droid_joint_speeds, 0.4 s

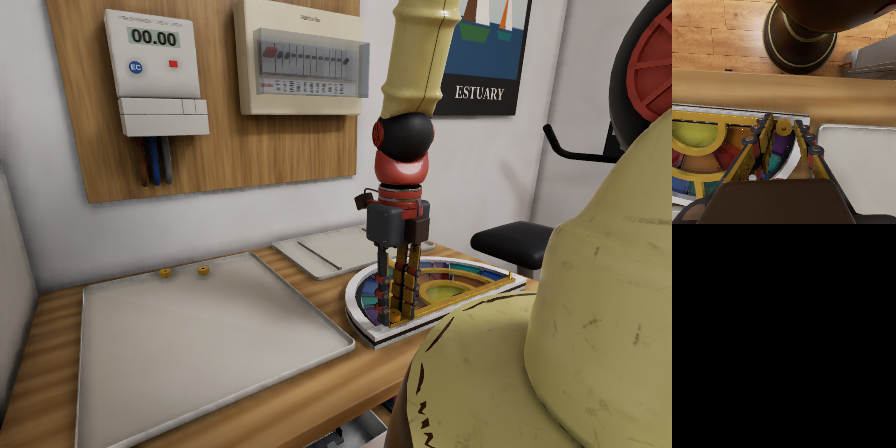R joints 36 1 49 113 0 17 158, 324 -216 58, 0 0 -100, 25 97 0, 32. Torso joints 292. Base. Camera 92 251 361, 57 -76 -30, -80 -60 0

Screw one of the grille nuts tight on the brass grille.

[0.00, 0.01, -0.01, 0.00, -0.01, 0.00, -1.91, 0.76, 0.000, 0.000, 0.000, 0.000]
